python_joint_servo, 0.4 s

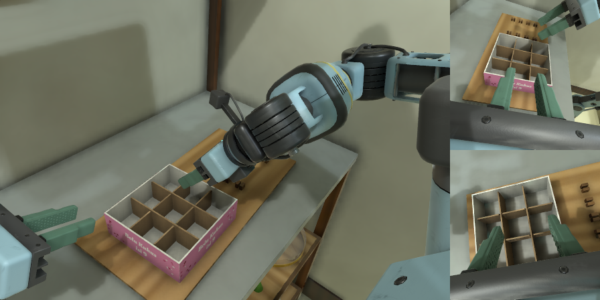R joints 94 12 -89 111 -146 90 85, 481 45 160, 64 14 -76, 21 -98 0, 62. L joints 49 64 -32 99 128 -62 109, 477 269 199, 17 -90 -41, -98 -19 1, 28. Torso joints 462. Base. Camera 140 345 559, 54 -58 -61, -70 -71 6
right.servo_j([1.633, 0.208, -1.560, 1.930, -2.553, 1.566, 1.490])
right.gripper.move(0.062)
left.servo_j([0.861, 1.115, -0.558, 1.727, 2.236, -1.089, 1.901])
left.gripper.move(0.028)
torso.move(0.462)
base.move(0.000, 0.000, 0.000)

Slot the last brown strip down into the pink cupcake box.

right.servo_j([1.667, 0.216, -1.564, 2.041, -2.582, 1.647, 1.560])
right.gripper.move(0.070)
left.servo_j([0.861, 1.115, -0.558, 1.727, 2.235, -1.089, 1.902])
